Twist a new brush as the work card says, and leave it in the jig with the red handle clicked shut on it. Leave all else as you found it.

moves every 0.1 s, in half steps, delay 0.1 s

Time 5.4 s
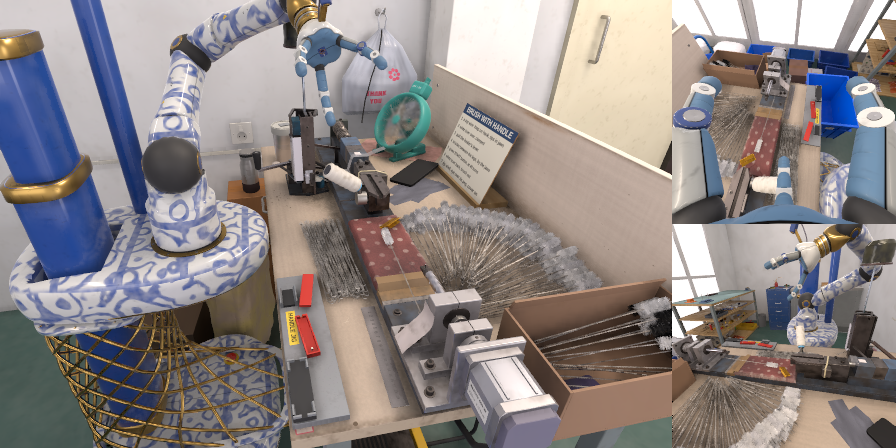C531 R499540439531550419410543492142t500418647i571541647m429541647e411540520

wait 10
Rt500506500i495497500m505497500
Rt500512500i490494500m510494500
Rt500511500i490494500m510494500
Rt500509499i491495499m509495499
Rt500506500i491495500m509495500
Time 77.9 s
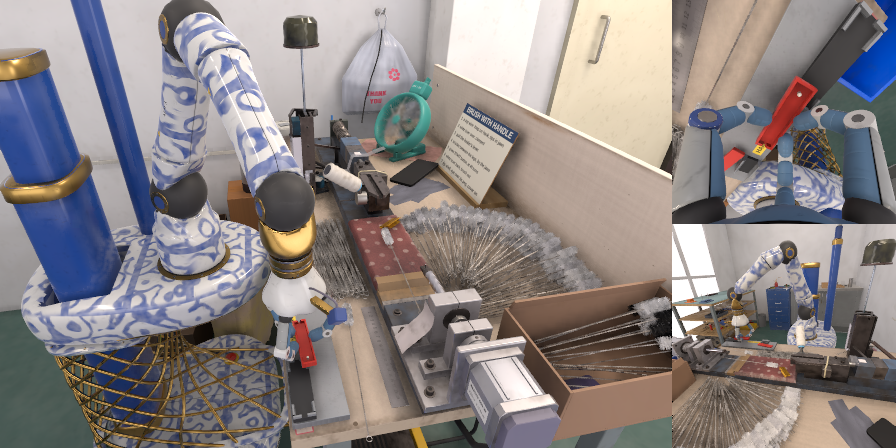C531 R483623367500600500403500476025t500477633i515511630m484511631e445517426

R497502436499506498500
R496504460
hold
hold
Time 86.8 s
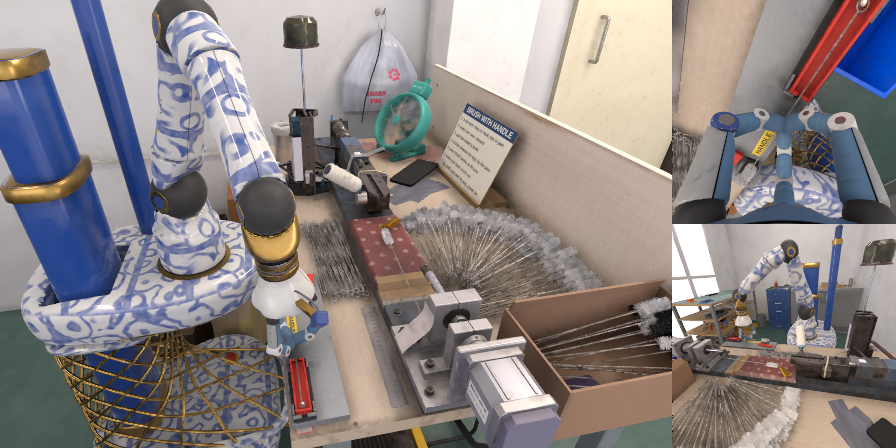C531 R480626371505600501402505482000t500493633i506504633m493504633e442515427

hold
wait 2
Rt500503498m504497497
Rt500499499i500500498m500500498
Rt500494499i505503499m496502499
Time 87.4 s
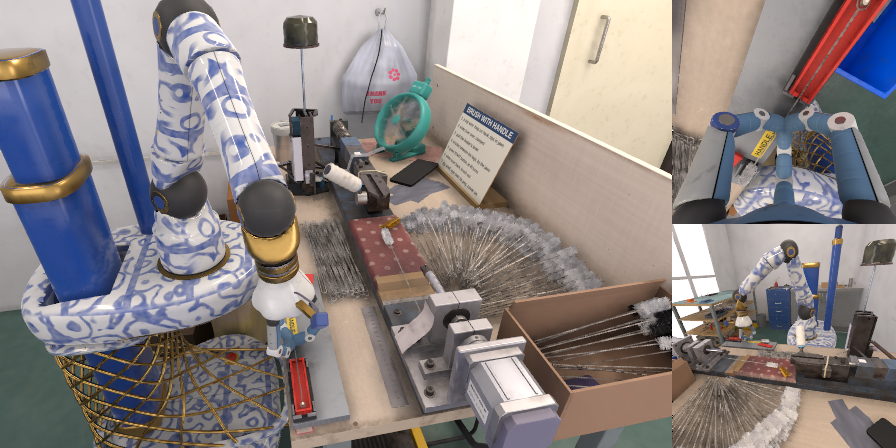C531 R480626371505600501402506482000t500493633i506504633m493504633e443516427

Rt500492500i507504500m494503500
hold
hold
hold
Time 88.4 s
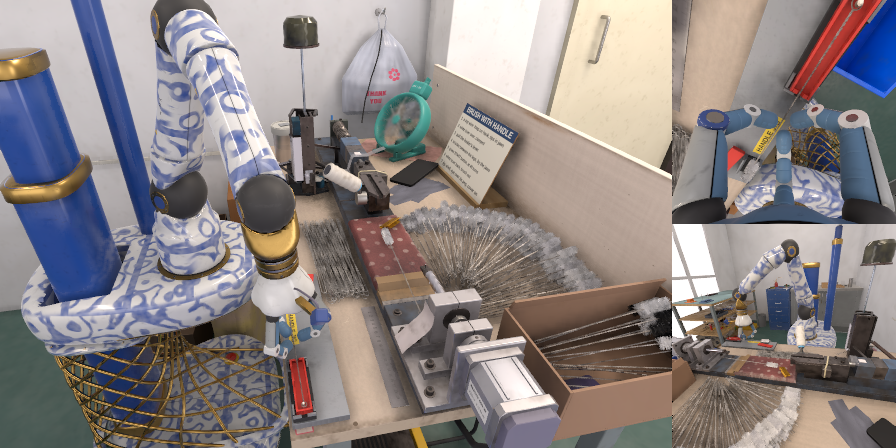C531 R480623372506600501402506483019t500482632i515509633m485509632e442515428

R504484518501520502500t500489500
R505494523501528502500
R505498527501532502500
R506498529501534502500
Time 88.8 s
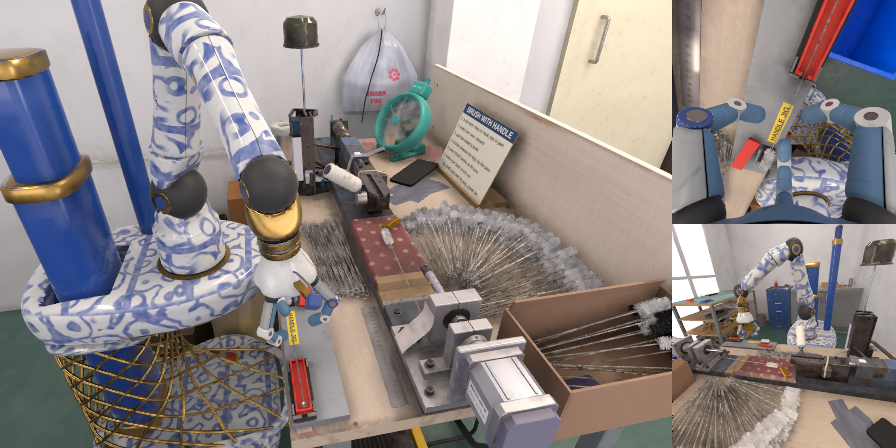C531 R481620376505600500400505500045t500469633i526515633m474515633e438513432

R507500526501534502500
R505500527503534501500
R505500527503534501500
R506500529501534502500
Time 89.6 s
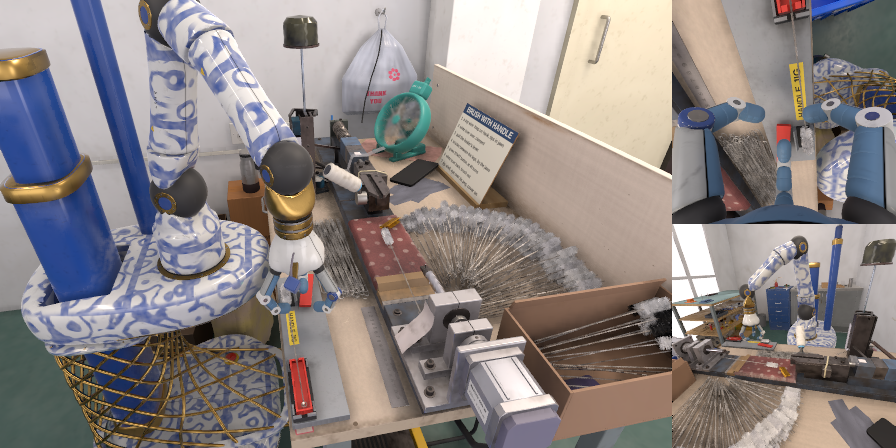C531 R483620388502600499414502550046t500469633i527515633m473516633e435512437

R503500517503518501500
R502504515504516502500e511502514
R501504513501516502500e525504532
R503500517500520500500e535506552
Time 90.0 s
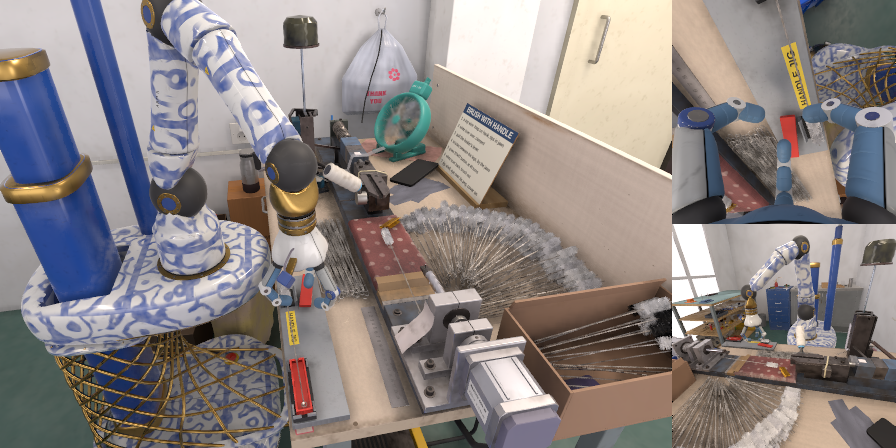C531 R484620392501600501422501563046t500469633i527515633m473516633e435512439

R505498523501526502500e546512566
R507498526499532503500e552520576
R507498526499534503500e557528580
R505504535501530502500e551532581
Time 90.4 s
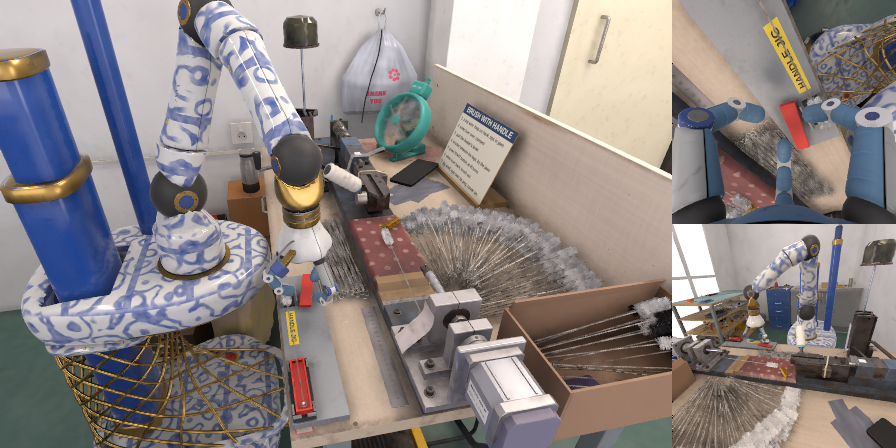C531 R485620397500600500438500578046t500469633i527515633m473516633e444514452

R503512546500522500500e538534580
R499516550500512500500e525532574
R496518550e515528561
R496514535e507518541
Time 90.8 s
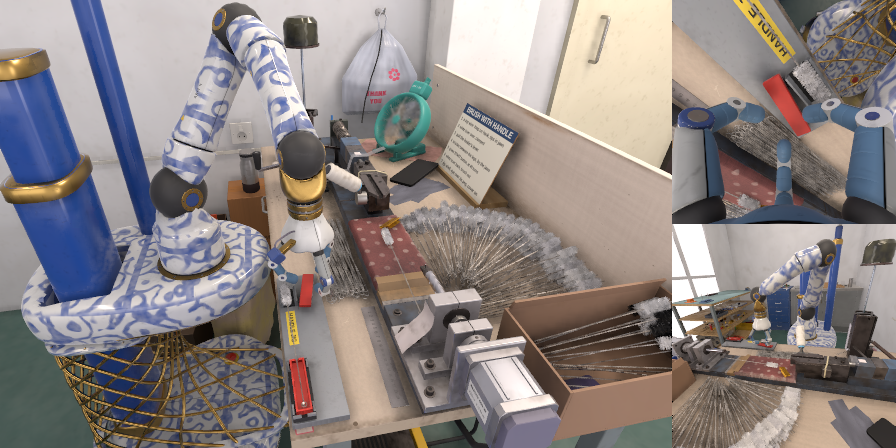C531 R485622407500600500450500586046t500469633i527515633m473516633e453522470

R498506515
hold
hold
hold
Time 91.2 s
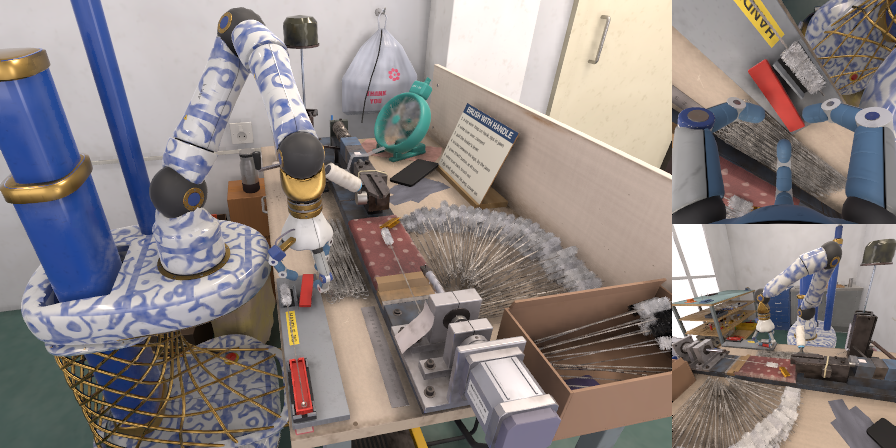C531 R485624411500600500449500586046t500469633i527515633m473516633e453524476

R500508500501502502500
R499516503501504502500e519514507
R499516503e520518513
R500514500e518514510
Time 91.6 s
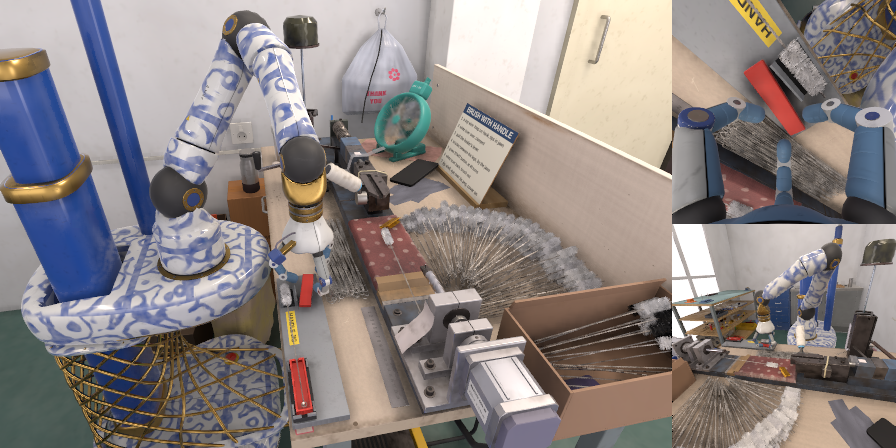C531 R485626411499600501451499587046t500469633i527515633m473516633e455525476

Re510508505
hold
hold
hold
Rt500502500i497499500m502498500
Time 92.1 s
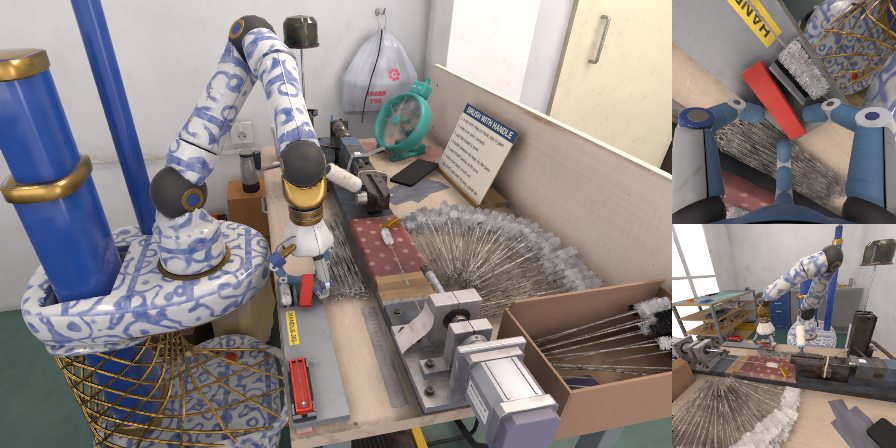C531 R485627411499600500451499587046t500469633i527515633m473516633e458527477

Rt500507500i492496500m507496500
Rt500510500i489494500m510494500
Rt500512500m510494500
Rt500501499i498499498m502499498
Rt500501498i496497496m503499497
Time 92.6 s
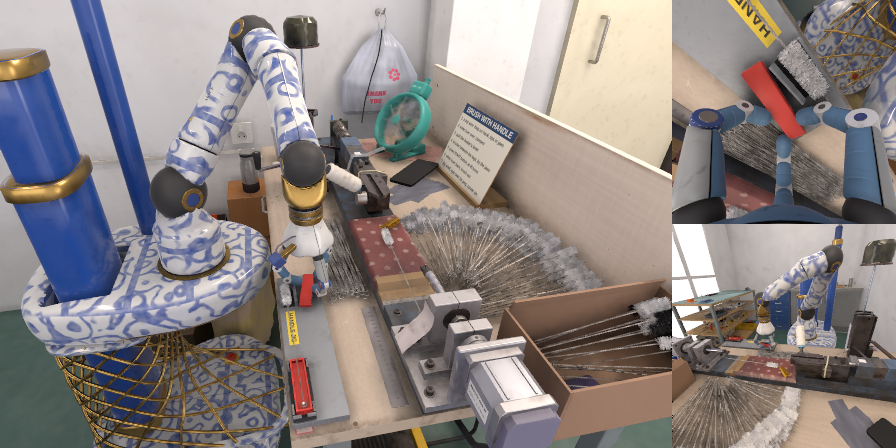C531 R485627411499600500451499587029t500477633i520512634m480511633e458527477

Rt500501497i494496495m503500496
Ri495497496m504499497
R500500500t500505498i493496497m505498498
hold
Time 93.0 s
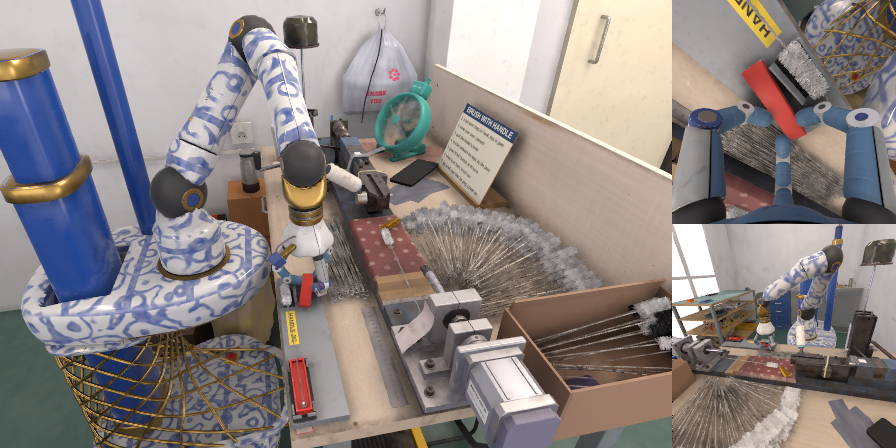C531 R485627411499600501451499587028t500477632i520511632m481510631e458527477

Rm505499498
R500496500i492495496m505500498
R499482498e502508515
R500468496e508516524
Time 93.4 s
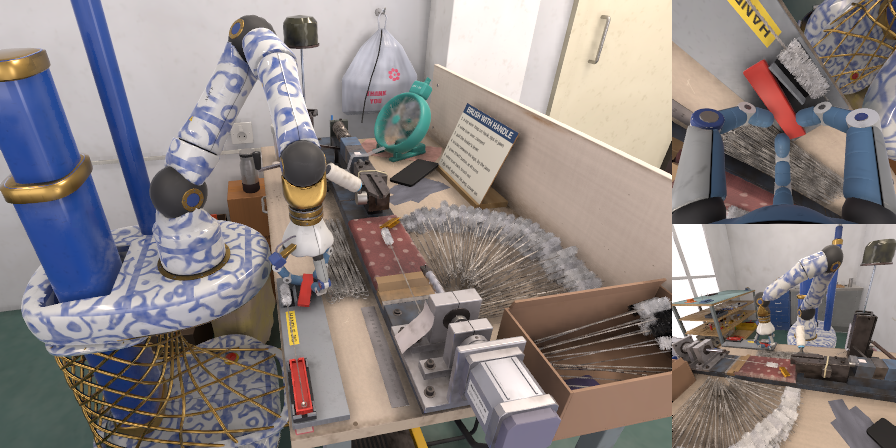C531 R485627411499600501451499587026t500479632i520512632m482508631e458527477

R502468477499496498500e521516508
R506478454499494498500e536514482
R509490428500490500500e543504447
R509494409497488499500
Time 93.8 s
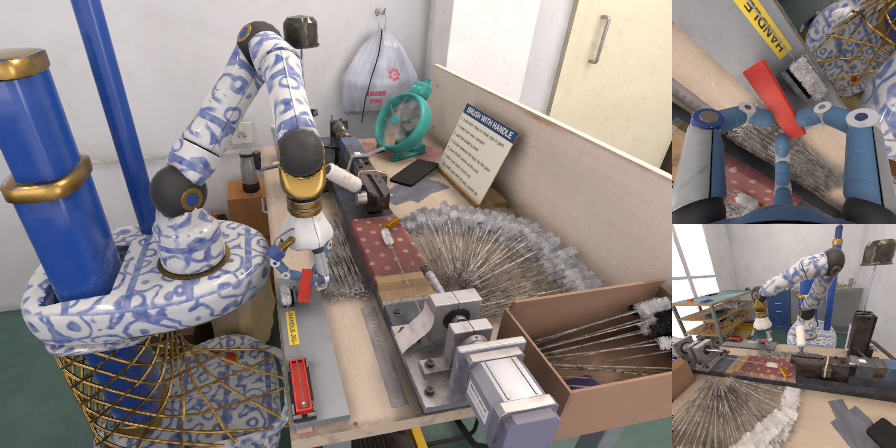C531 R486621406500600500449500586026t500479632i520512632m482508631e462531478

R510496399496486498500
R510496399496486498500m505501499
R511496397498486497500
R510496399498488497500
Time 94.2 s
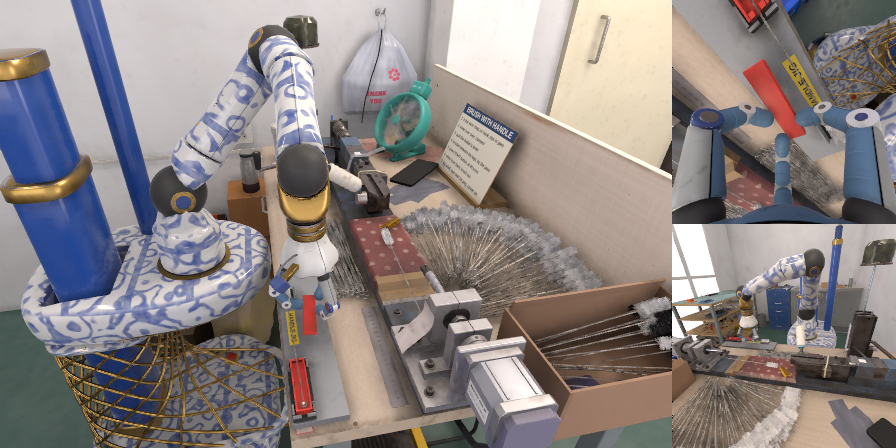C531 R488620384501600499440501580026t500479632i520512632m482508631e471530460

R511498401497492499500
R511502408497496499500
R509504424m506502498
R507502446
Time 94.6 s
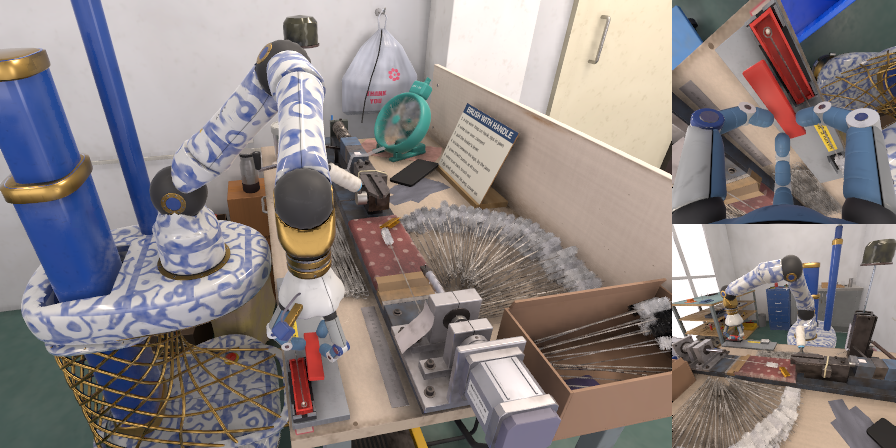C531 R490620363501600499435501576026t500479632i520512632m482508631e477535440

R505502473
R502500492
hold
hold
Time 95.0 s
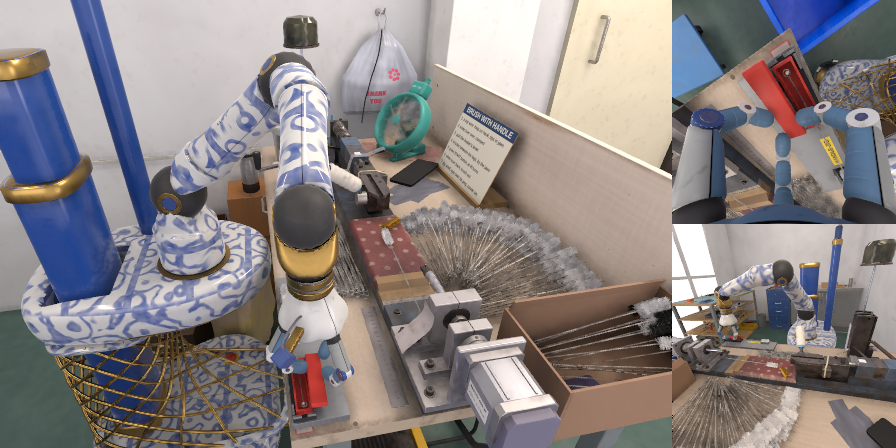C531 R491620355502600499435502576026t500479632i520512633m483509631e479538434

hold
R486500504502496496500
R471504506506494491500
R471506506508496490500
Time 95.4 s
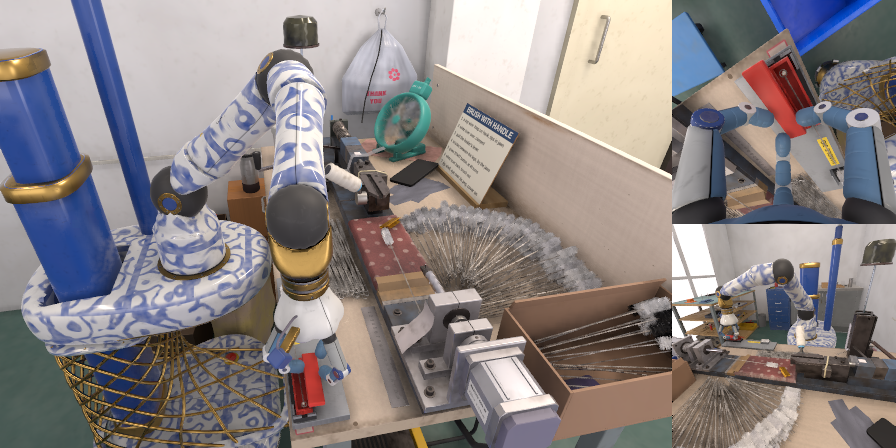C531 R489621356504600500434503575026t500479632i520512633m483509631e478537434

R480508506507496493500
R488510503
R496510500
R500506500
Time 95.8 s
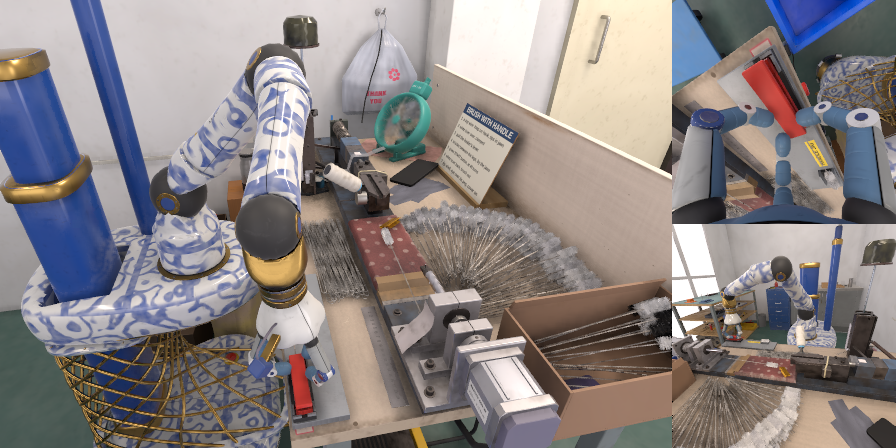C531 R485623357508600504432502573026t500479632i520512633m483509631e475534431

hold
hold
R501502497
R501504497501500502500
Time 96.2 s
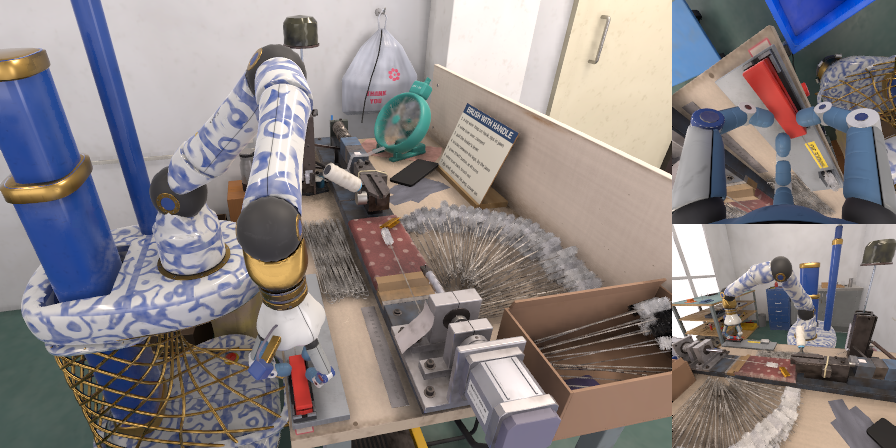C531 R486623357508600504432502573026t500479632i520512633m483509631e475534431

hold
Ri492493495m506502497
hold
hold
Rt500501499i496496498m503501499
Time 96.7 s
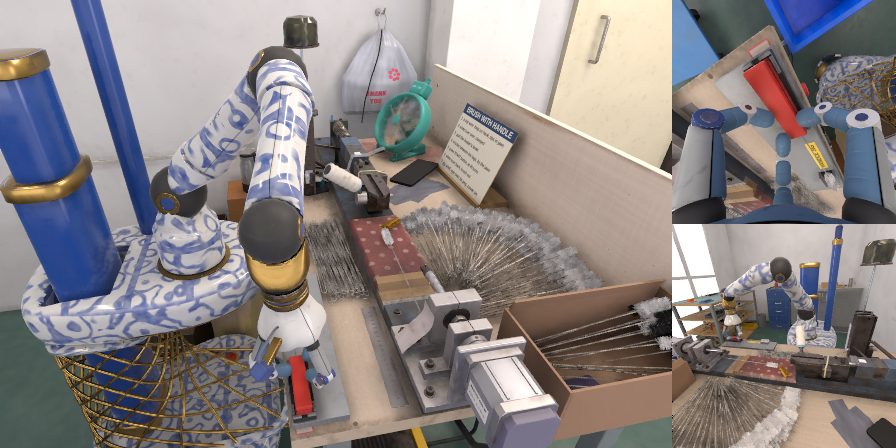C531 R486624357507600505432501573026t500480632i520512632m483509631e476535431

Rt500500501i499500500m500500501
Rt500499500i501500500m499500500
Rt500498500i501501500m498501500
Rt500497500i502501500m498502500
Rt500497500i502501500m497502500
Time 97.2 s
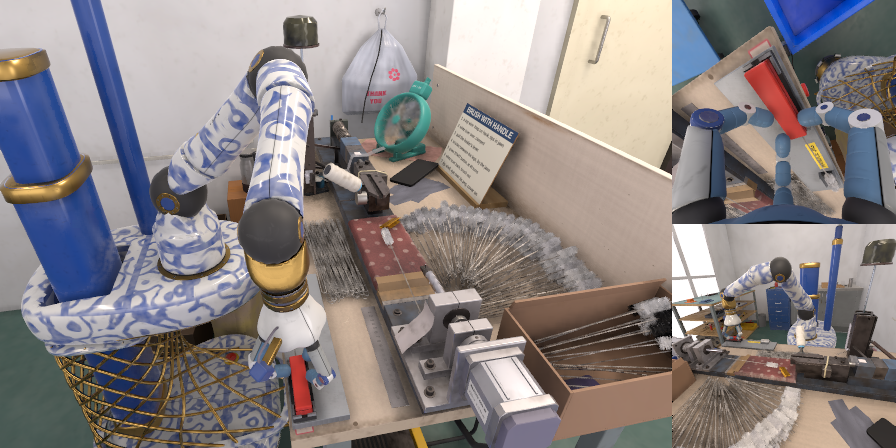C531 R486624357507600505432502573029t500478632i521514633m481509631e476535430

Rt500497500
Ri500499500
Ri500499500m499501501
Rt500499501m499501501
R500496500m499502501
R500488500
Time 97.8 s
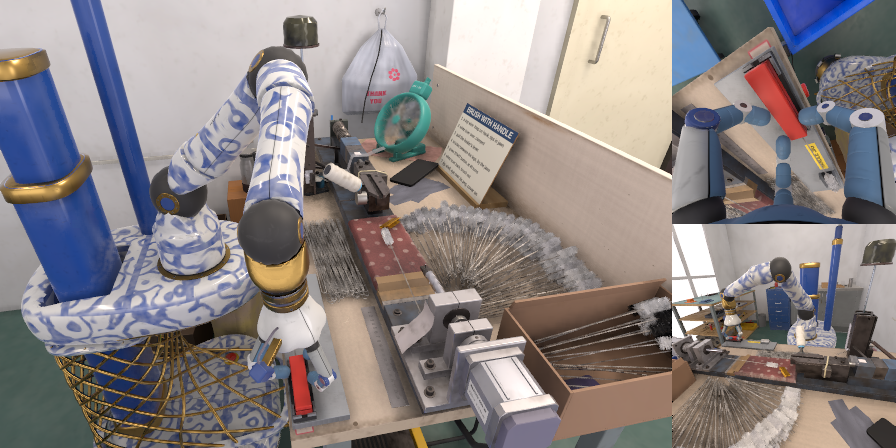C531 R486624357507600505432501573034t500475632i522514633m479511632e476535430

R497484495498502501500
R492488486496502505500i500499500
R487494480496502509500
R485498476495502510500
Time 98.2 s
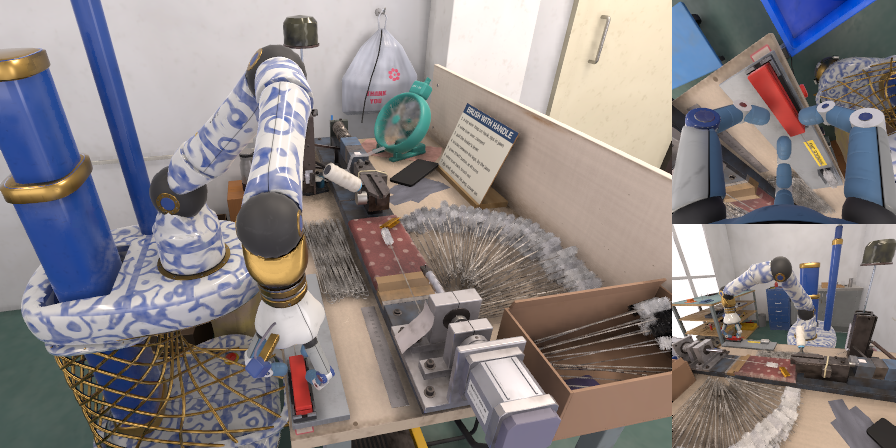C531 R485621355506600503433502574035t500474632i522513633m478513632e475535431

R488500481495502508500
R495500489498500504500
R499500494
R499500498498500501500
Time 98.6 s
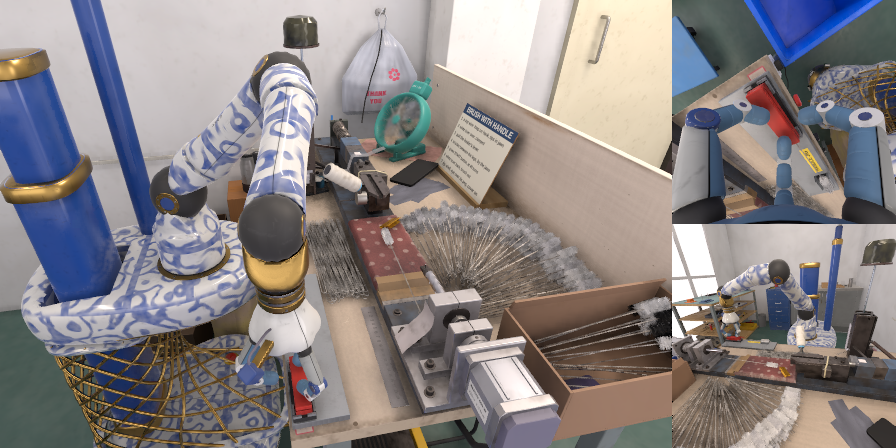C531 R482621351500600501433500575035t500474633i522513633m478513632e477537429

hold
hold
R500506500
R500510500
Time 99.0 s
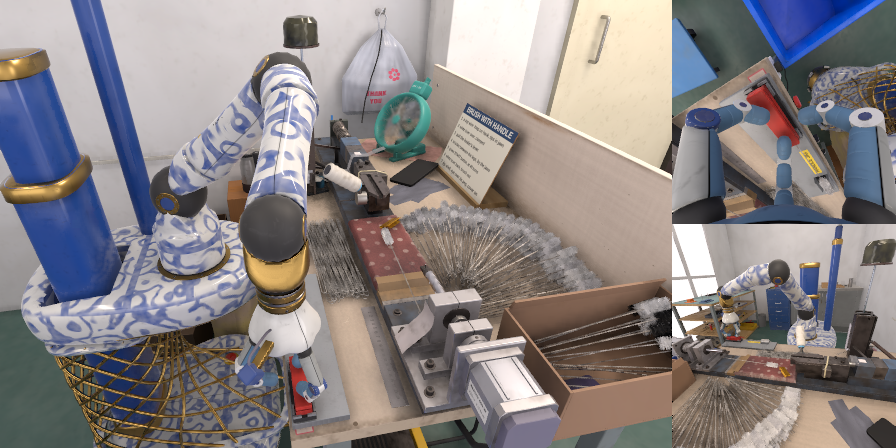C531 R482621351500600500433500575035t500474633i522513633m478513632e477537429

R500512500
R498512501
R498514501500502500500
R500518500
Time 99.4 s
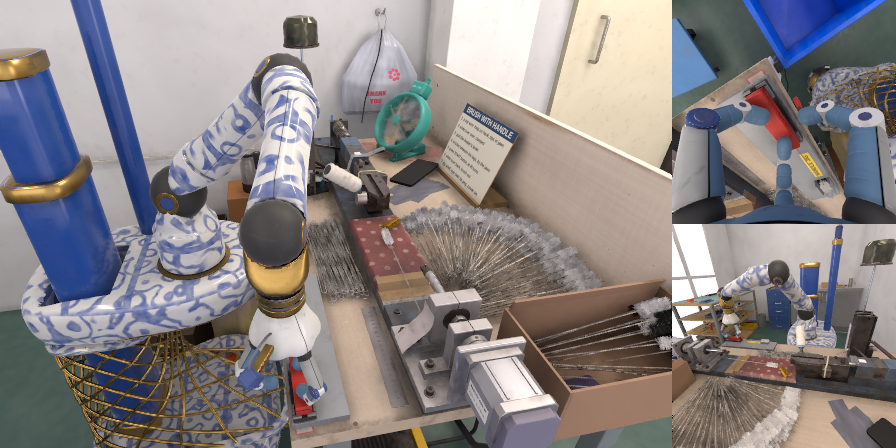C531 R482622351500600500433500575035t500474632i522513633m478513631e478537429

R500522500
R498526501i499499499m499500502
Rt500503501i494497497m503497501
Rt500507499i489494494m509494498
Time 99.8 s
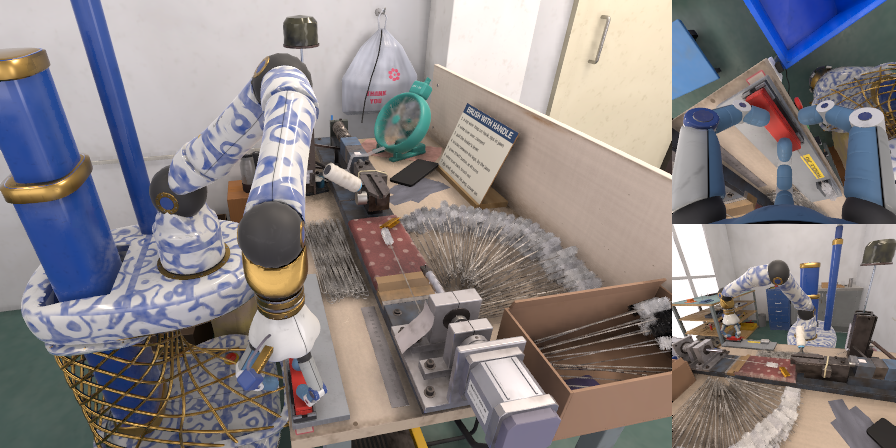C531 R482623351501600499434501575035t500474630i522513633m478513629e478537429

Rt500511497i485491490m514491494
Ri488493492
Rt500504501i497499499m505497500
Rt500498505i505503505m497501504
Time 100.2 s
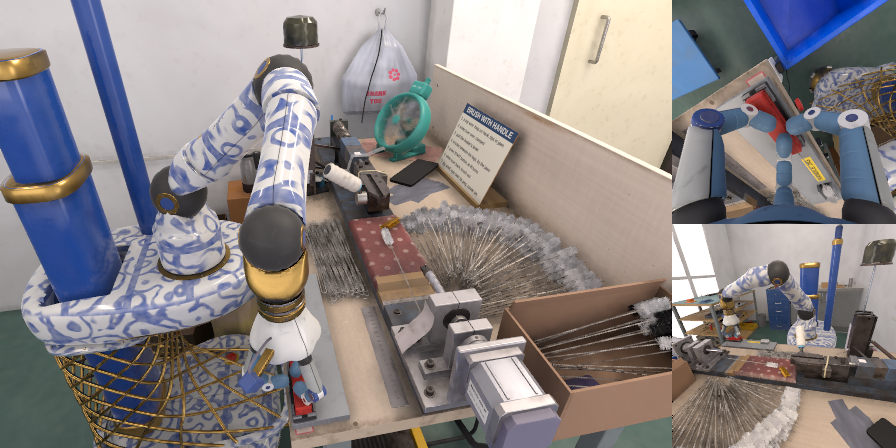C531 R482625351501600499434501575010t500483625i508505624m489506624e478538429

Rt500495505i509505506m494503505
R497510502t500494506i508504505m493504506
R497494502t500491511i510506508m489507511
R498474501t500480518i517510513m483511515
